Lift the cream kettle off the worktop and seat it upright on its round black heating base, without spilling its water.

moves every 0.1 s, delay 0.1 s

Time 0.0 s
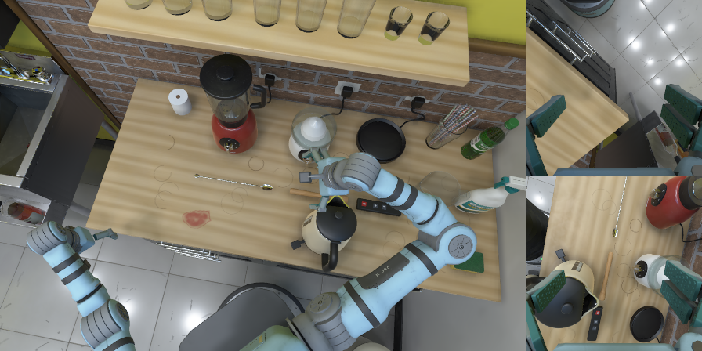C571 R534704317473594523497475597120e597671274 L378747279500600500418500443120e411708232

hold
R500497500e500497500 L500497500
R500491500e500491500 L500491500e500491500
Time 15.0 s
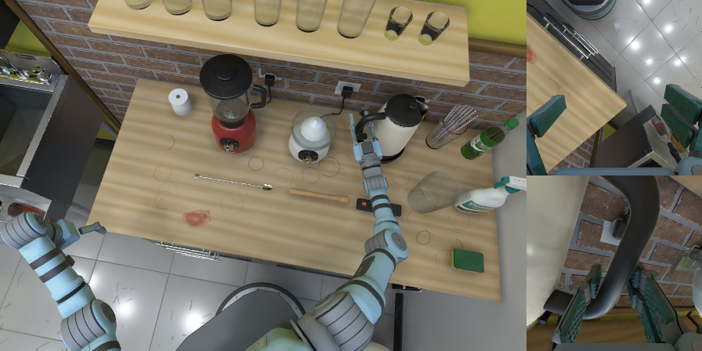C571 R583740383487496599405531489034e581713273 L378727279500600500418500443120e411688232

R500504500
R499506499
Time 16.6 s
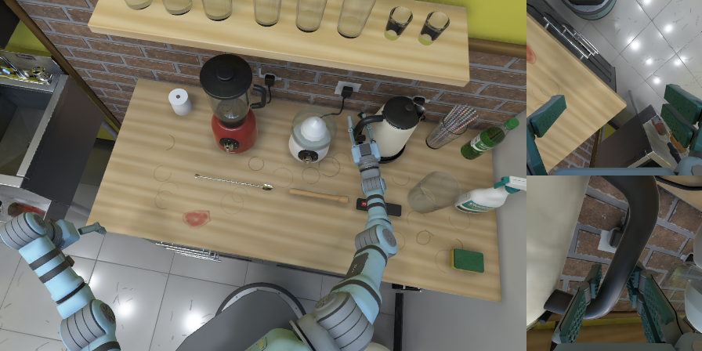C571 R583745383487496599406532489034e575715277 L378727279500600500418500443120e411688232

hold
hold
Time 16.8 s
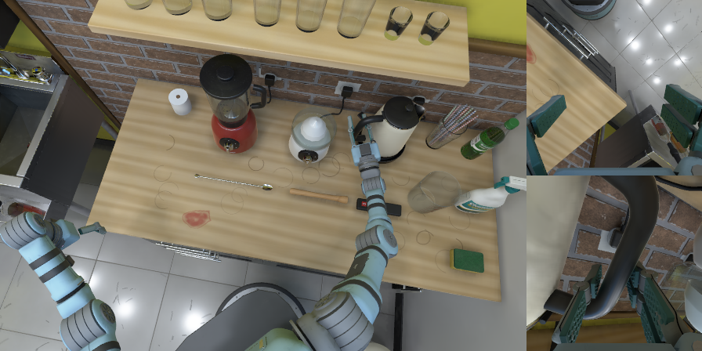C571 R583745383487497599406532489034e576715276 L378727279500600500418500443120e411688232

hold
R499496498500500495500
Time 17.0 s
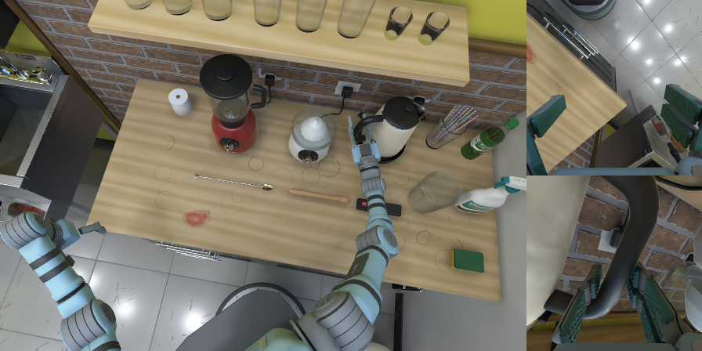C571 R583745383487497599406532489034e576715276 L378727279500600500418500443120e411688232

hold
hold
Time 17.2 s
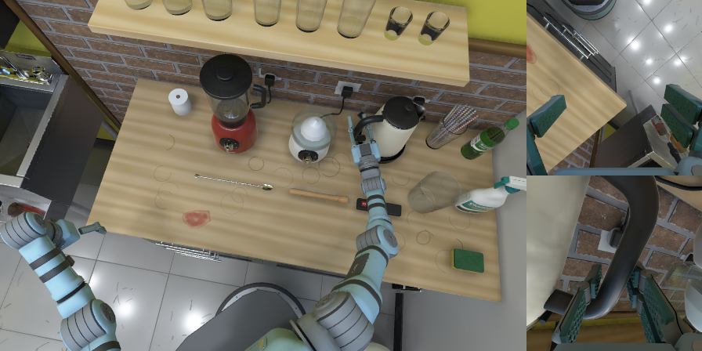C571 R583745383487497599406532489034e576715276 L378727279500600500418500443120e411688232

R499497498501500500516
hold
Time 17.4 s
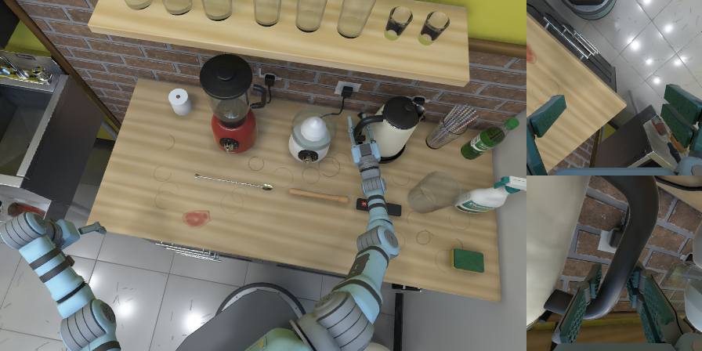C571 R583745383487497599406531489034e576715276 L378727279500600500418500443120e411688232

hold
hold
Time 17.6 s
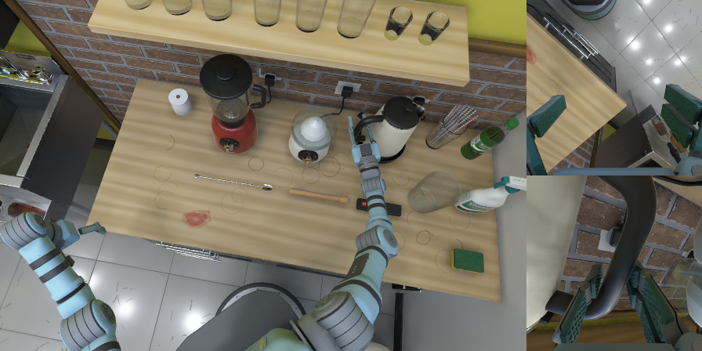C571 R583745383487496599405528489033e575715276 L378727279500600500418500443120e411688232

hold
hold
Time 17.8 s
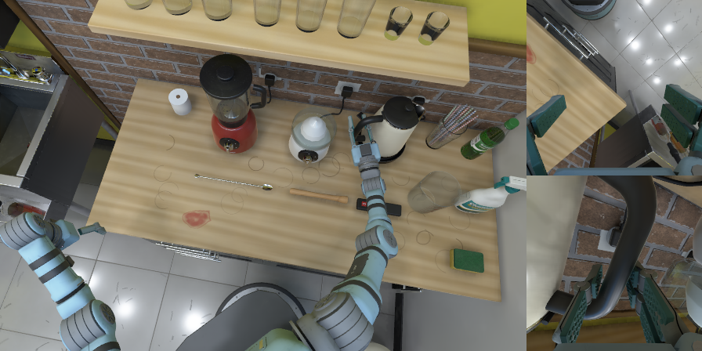C571 R582744383487496599405529489037e576715276 L378727279500600500418500443120e411688232

hold
hold
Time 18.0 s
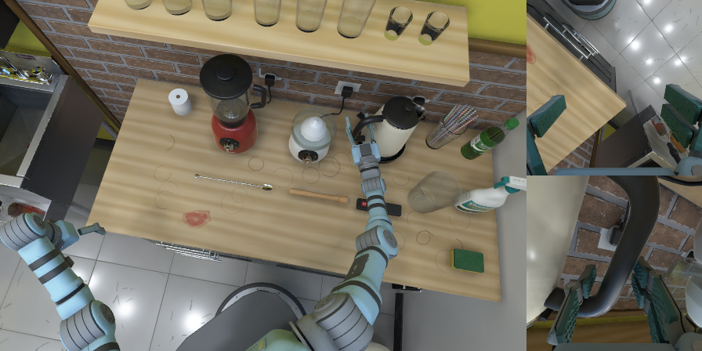C571 R582744383487496599405531489050e576715276 L378727279500600500418500443120e411688232

hold
R502503495500500501500
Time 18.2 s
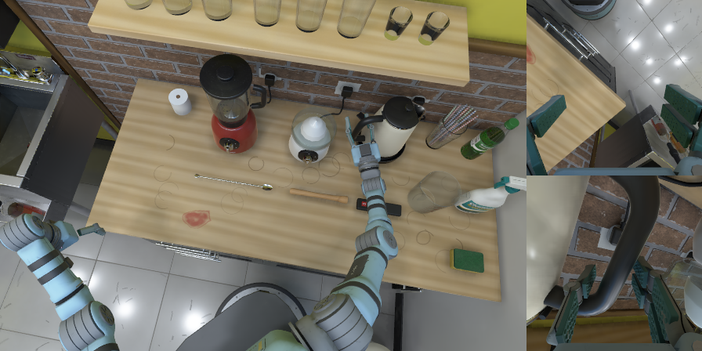C571 R582744383487496599406531489051e576715276 L378727279500600500418500443120e411688232

R503503488
R504501477
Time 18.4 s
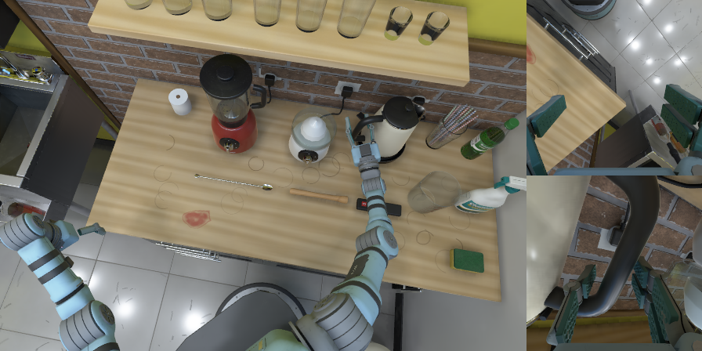C571 R583745382487496599406531489051e576715275 L378727279500600500418500443120e411688232

R505499466501499500500
R505499460501496500500
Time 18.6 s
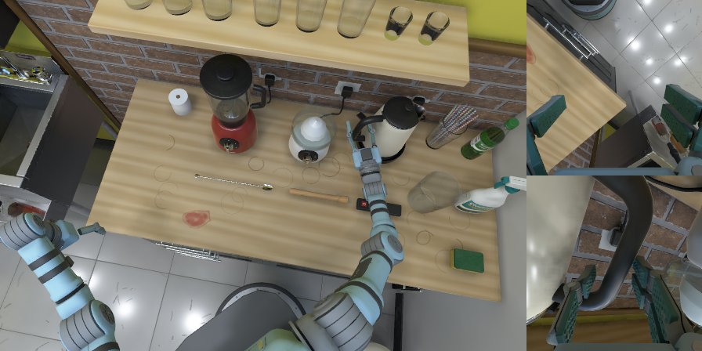C571 R583745378487496599405530489051e581715271 L378727279500600500418500443120e411688232

R504499460500493500540
R503500460500491500540
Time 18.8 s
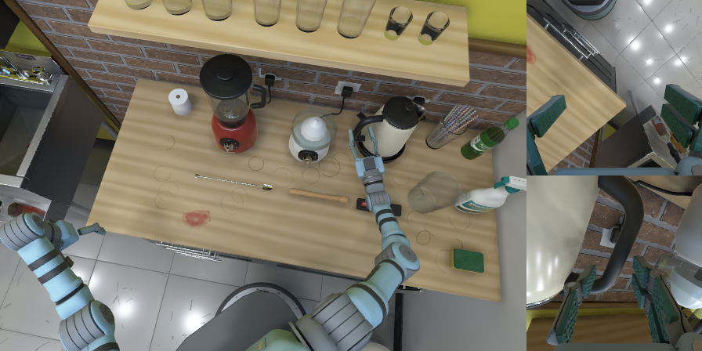C571 R585745369485496599406531487050e588712264 L378727279500600500418500443120e411688232

R503499461501489500540
R503499465501490501540
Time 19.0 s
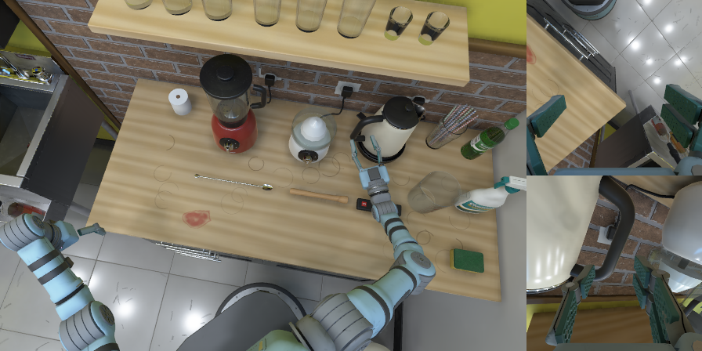C571 R585745361479497598407531481060e594708259 L378727279500600500418500443120e411688232

R502499471501491501540
R501498481501494500524
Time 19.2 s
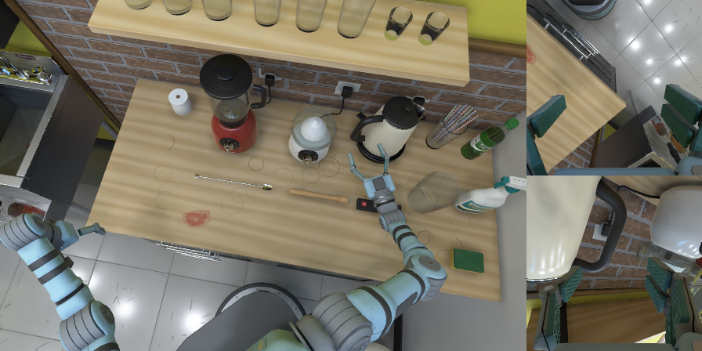C571 R586745353472497596408530474096e598704256 L378727279500600500418500443120e411688232

R500498492
hold
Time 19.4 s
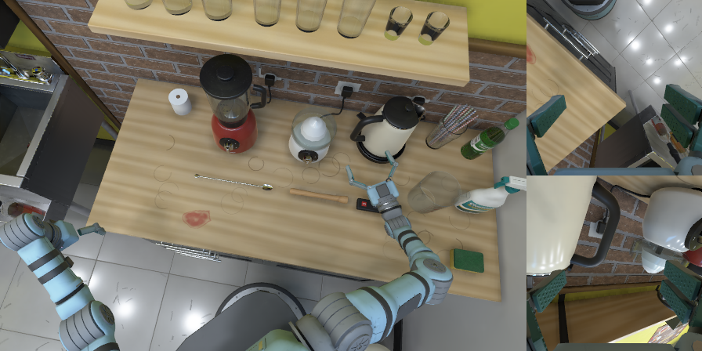C571 R587745349468497595409530470120e600702254 L378727279500600500418500443120e411688232

hold
hold
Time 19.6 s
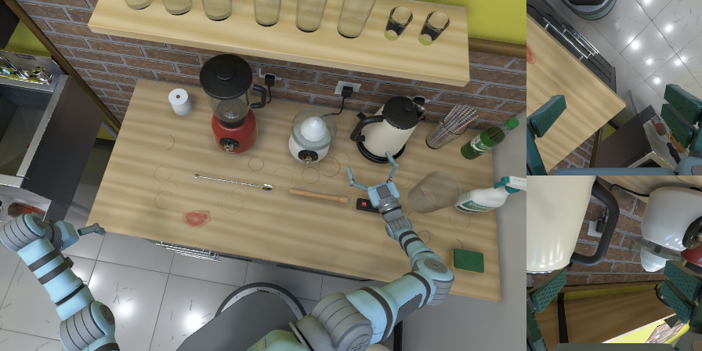C571 R587745348467496594410530470120e600702254 L378727279500600500418500443120e411688232

hold
hold
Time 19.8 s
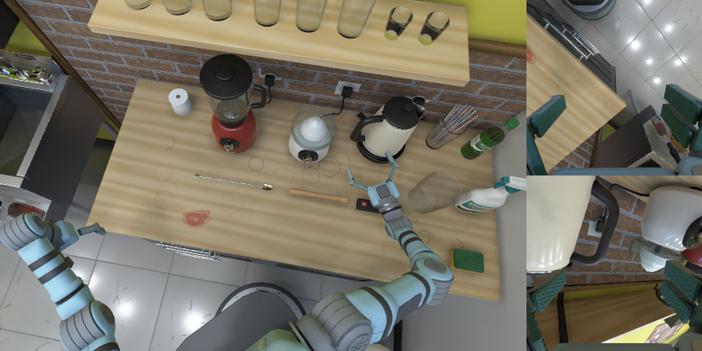C571 R586745348467496594410530470120e600702254 L378727279500600500418500443120e411688232

hold
hold
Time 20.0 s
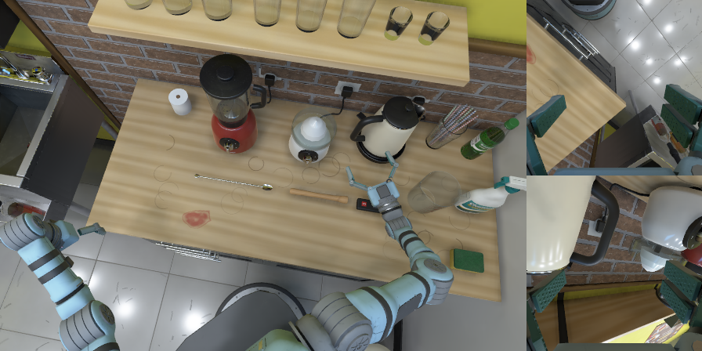C571 R587745348467496594410530470120e600702254 L378727279500600500418500443120e411688232

R500500500
hold
